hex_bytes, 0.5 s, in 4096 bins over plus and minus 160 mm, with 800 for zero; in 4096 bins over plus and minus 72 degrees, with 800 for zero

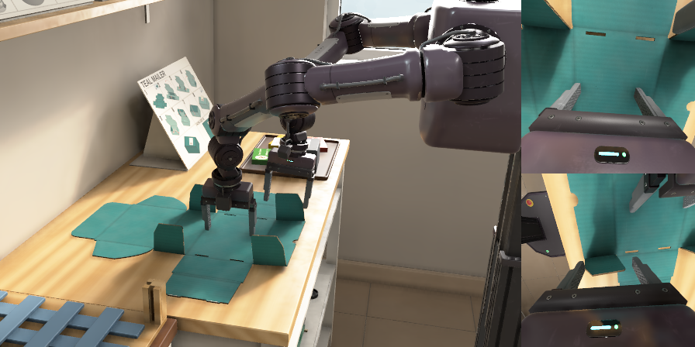R 75 612 1410, -10 99 -5, -97 -8 24, 88. L -61 657 1342, 4 98 17, 97 0 -24, 100. Base. Camera 1534, 1 36 93, 100 -2 0

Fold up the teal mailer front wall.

81491F73A8187FC80B33D800800800800800800176800800800
